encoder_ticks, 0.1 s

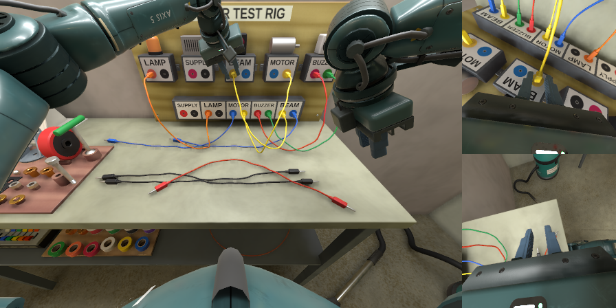R joints 144 39 -122 118 -68 110 -28, 356 -273 152, 0 -58 -82, -100 1 -1, 24. L joints 113 8 -93 51 -84 67 -128, 666 -4 212, 55 -29 -78, 1 94 -34, 24. Torso joints 257. Base. Head 0 40. Camera 114 0 334, 77 0 -64, 0 -100 0
3684,2490,655,3389,1274,3302,1731,24,3338,2134,990,2634,1097,2815,590,24,257,0,0,2048,2047,2503

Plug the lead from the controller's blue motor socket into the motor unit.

3684,2490,655,3389,1274,3302,1732,24,3360,2162,994,2672,1100,2833,609,24,257,0,0,2048,2046,2502
